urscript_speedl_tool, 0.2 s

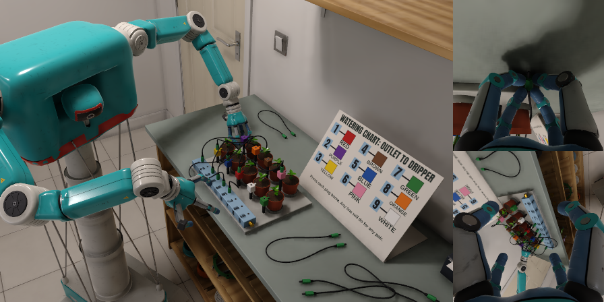R -73 756 808, 48 76 44, -77 12 63, 100, tips 0 -57 124, 57 0 123, 0 57 123, -57 0 123. L 61 986 1414, 25 88 -40, 25 34 91, 14, tips 0 16 121, 14 0 121, 0 -12 119, -12 0 119. Base. Camera 1003, 0 59 81, 100 0 0

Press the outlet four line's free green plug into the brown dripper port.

speedl(in_tool([0.000, 0.000, 0.000, 0.00, 0.00, 0.00]), a=5) # right
rq_move(51) # right
set_thumb([0.000, 0.000, 0.000]) # right
set_index([0.000, 0.000, 0.000]) # right
set_middle([0.000, 0.000, 0.000]) # right
set_ring([0.000, 0.000, 0.000]) # right
speedl(in_tool([0.002, 0.002, 0.001, 0.00, 0.00, 0.00]), a=5) # left
rq_move(255) # left
set_thumb([0.000, -0.007, -0.001]) # left
set_index([-0.008, 0.000, -0.004]) # left
set_middle([0.000, 0.006, -0.001]) # left
set_ring([0.000, 0.000, 0.005]) # left
set_base([0.000, 0.000, 0.00])
